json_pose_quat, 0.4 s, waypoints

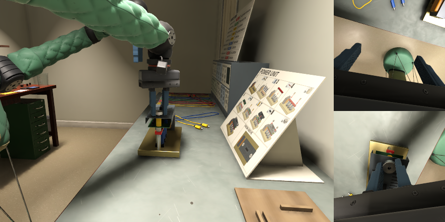R 793 -72 947, 0 0 -100, -93 -38 0, 24. L 671 309 1091, 0 1 -100, 0 -100 -1, 110. Camera 841 -711 1107, -4 97 -24, 100 4 1
{"right": {"position": [0.793, -0.072, 0.947], "rotation": [0.000, -0.830, 0.558, 0.003], "gripper": 0.024}, "left": {"position": [0.671, 0.309, 1.091], "rotation": [0.005, -1.000, 0.000, 0.001], "gripper": 0.110}}

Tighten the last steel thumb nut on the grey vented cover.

{"right": {"position": [0.794, -0.073, 0.947], "rotation": [-0.003, -0.700, 0.714, 0.000], "gripper": 0.035}, "left": {"position": [0.672, 0.310, 1.091]}}
